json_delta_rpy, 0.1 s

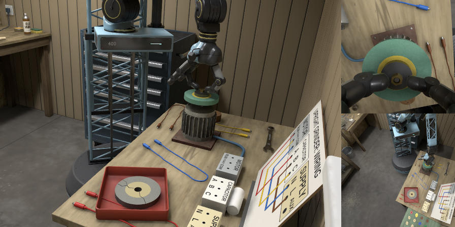R 632 205 191, 0 -1 -100, -82 -57 0, 25, tips 0 -26 158, 30 120 161, 0 23 160, -30 121 160. Base. Camera 1642 -234 575, -87 28 -40, 28 96 7

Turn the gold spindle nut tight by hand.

{"arm": {"position": {"x": 0.8, "y": -0.8, "z": 0.0}, "rotation": {"roll": 0.0, "pitch": 0.0, "yaw": 7.1}}}
